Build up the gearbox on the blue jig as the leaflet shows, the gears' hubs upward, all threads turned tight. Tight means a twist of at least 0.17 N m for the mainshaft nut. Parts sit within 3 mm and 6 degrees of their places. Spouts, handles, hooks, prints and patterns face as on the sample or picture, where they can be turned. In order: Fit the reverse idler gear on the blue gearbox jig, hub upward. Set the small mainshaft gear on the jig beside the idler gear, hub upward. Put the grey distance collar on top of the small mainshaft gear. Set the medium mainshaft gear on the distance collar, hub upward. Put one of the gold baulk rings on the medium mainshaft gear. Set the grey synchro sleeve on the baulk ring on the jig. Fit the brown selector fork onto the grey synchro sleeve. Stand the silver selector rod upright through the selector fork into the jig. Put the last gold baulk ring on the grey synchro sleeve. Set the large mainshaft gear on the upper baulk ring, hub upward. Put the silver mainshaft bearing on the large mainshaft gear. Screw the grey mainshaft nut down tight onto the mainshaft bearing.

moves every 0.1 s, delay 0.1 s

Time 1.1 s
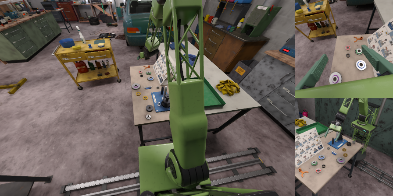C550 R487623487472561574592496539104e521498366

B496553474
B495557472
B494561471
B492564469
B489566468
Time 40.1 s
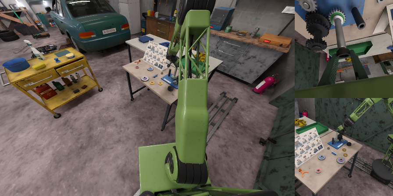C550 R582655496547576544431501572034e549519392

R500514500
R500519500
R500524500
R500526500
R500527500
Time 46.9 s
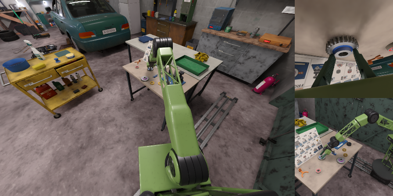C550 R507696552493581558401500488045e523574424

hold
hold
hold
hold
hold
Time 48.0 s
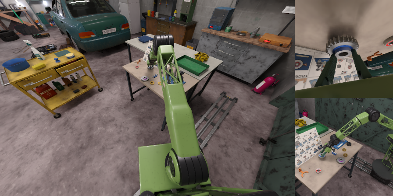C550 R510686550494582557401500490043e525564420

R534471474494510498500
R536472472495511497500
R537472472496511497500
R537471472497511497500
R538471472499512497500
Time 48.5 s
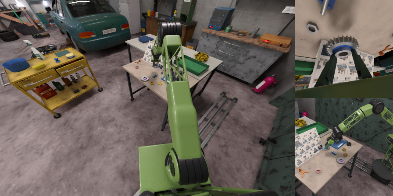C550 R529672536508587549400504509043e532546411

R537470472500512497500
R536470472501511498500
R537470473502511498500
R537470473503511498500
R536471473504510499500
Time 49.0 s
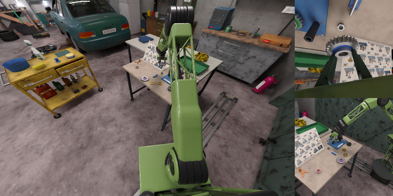C550 R547658523520586547404508527043e538532402

R536472472505510500500
R538474472505510500500
R538481471504509500500
R539489470504509501500
R536497472504508502500
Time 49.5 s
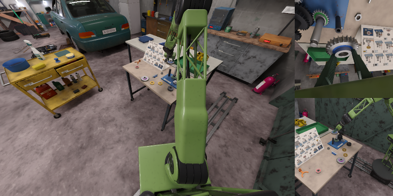C550 R567645508529582549411505545043e547517390

R531502475502507502500
R521504483501505502500
R513503490500503501500
R505501495
R501499498500501500500
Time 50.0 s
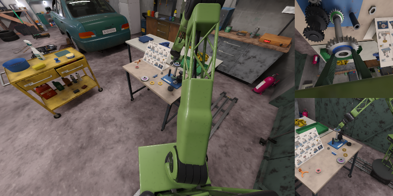C550 R582647497532581549416500555043e554513385

hold
hold
R500502500
R500506500
R500510500
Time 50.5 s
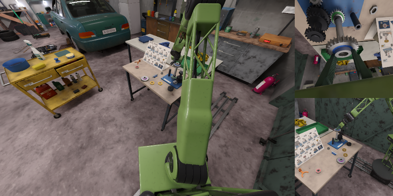C550 R582647497532581549417500555043e554513386

R499511499
R499512499
R500514499
R500519499
R500524500
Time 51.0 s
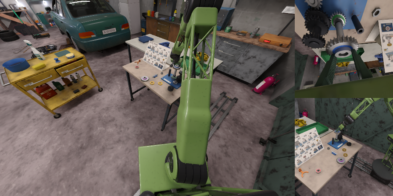C550 R582655497532581549417500555043e555518390

R500526500
R500527499
R499526499
R499524499
R500518500
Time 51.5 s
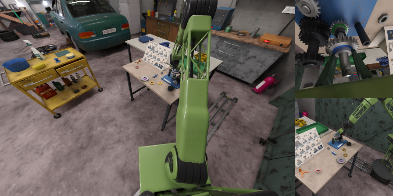C550 R582671497532581549417500555043e555527398

R500511499
R500507499
R500507499
R500507500
R499505500
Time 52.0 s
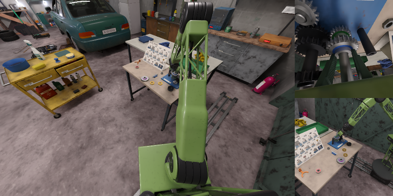C550 R582677497532581549417500555043e556530400

hold
R500499499
hold
hold
R500501500500500500510
R500501500500500500507
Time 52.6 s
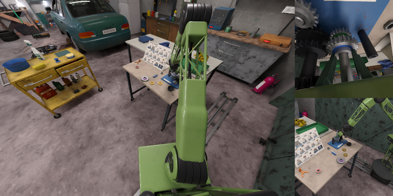C550 R582679497532581549417500555042e556531402

hold
hold
R499498498
R497494495
R493487491
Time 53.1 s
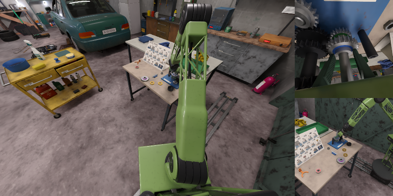C550 R582678496532581549417500555050e555530401

R488481486498499499500
R482484483495497498500
R478496483492495498500
R476507485490492498512
R474512485489490499500
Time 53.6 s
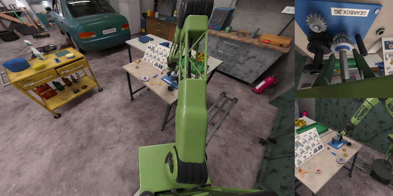C550 R573673488532584544414507550050e549524396

R473514485488490500500
R474514486489490501500
R474513487491489503500
R474512487492489504500
R475513487493489505500
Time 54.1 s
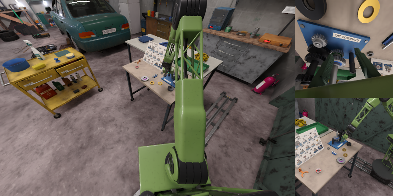C550 R559680481523592533405513530062e544525397

R477512489495490505500
R481509491498491505500
R482507493500492505500
R482508493500492505500
R481508492500491505500
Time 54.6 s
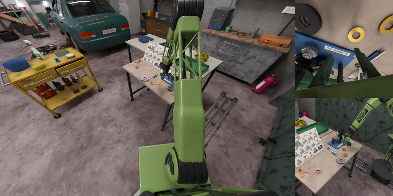C550 R547685476509595530401506513062e542526398

R479509492503490504500
R478509493506490504500
R482507494506493502500
R490504496504496501500
R496502497503498499500
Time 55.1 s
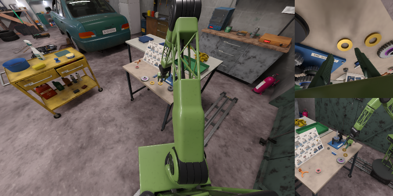C550 R538689473499593537400499498062e540526398

R499502499
hold
hold
hold
R500503501
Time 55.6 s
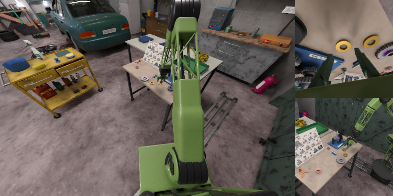C550 R537689472498592539400500496062e539527398

R500508503
R500514506
R500517507
R499517507
R499514506
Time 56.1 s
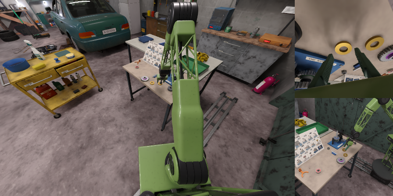C550 R537695474499592539400500496062e539531402

R500511505
R500507503
R500503501
hold
R500500501500500500479
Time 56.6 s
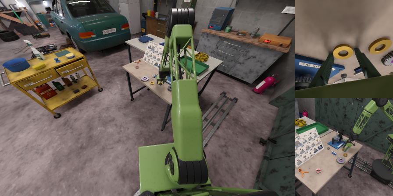C550 R537700476499592539400500496062e539536405

hold
R500500500
hold
hold
hold
hold
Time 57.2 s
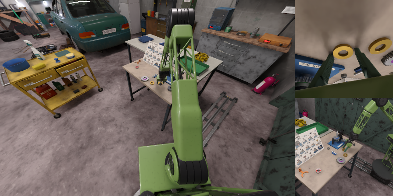C550 R537700476499592539400500496057e539536405

hold
hold
hold
hold
hold
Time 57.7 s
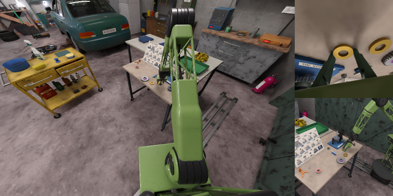C550 R537700476499592539400500496053e539536405

R500495500
R501488500
R503476501
R507467503500501500500
R515461506
R522459510500501499500
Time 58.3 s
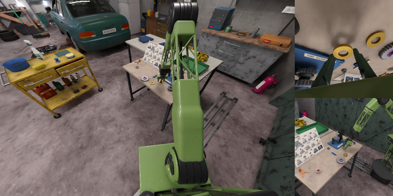C550 R539689477499592539400500497053e541526398

R526458512499501500500
R526458512499501500500
R527458512500501500500
R527459512
R528460513500501500500
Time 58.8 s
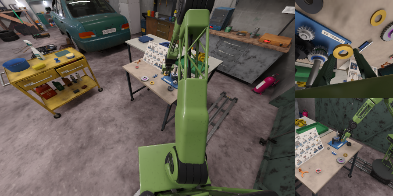C550 R551668483500592538400501499053e548517390

R529462514500501500500
R534468516500501500500
R538477517501502500500
R538490518
R533500516501501500500
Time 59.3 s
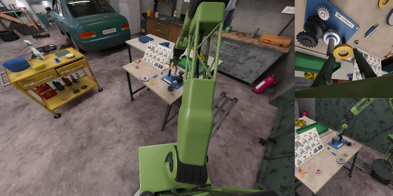C550 R571649492501592539400500501053e560513384

R525504511500501500500
R515504507500501500500
hold
R502501501
hold
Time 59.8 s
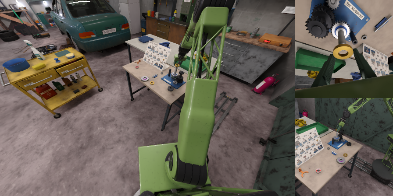C550 R580651497501592539400500502053e565516387

hold
R499504500
R499507500
R499511500
R500512499
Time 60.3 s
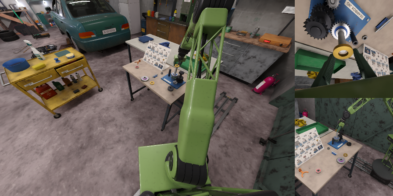C550 R580654497501592539400500502053e565517388

R500513499
R500515500
R500520500
R500526500
R500528500
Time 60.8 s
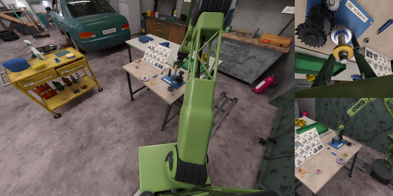C550 R580664497501592539400500502053e566522393

R500527500
R500523500
R500518500
R500512499
R500509500
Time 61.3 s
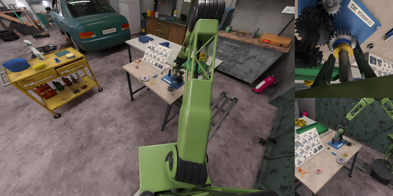C550 R580675497501592539400500502053e566528398

R500504500
hold
hold
R500501500500500500510
R500501500500500500507
hold
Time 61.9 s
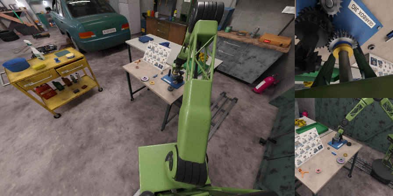C550 R580676497501592539400500502056e567530399

hold
R500497498
R500492496
R500481493
R500469489
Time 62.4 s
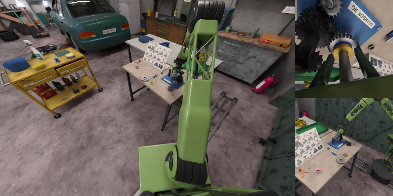C550 R580675496501592539400500502060e567528398

R499459486500500501500
R499451487
R499449489500501501516
R499449492500501501500
R496455489500501501500
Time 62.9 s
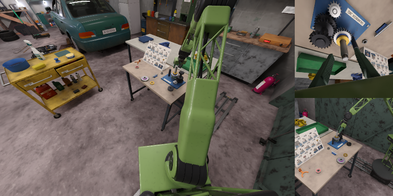C550 R580653490500592539400499503062e565513384

R492465480499501500500
R487476468499501500500
R483487458499501500500
R482496452499501499500
R481501450
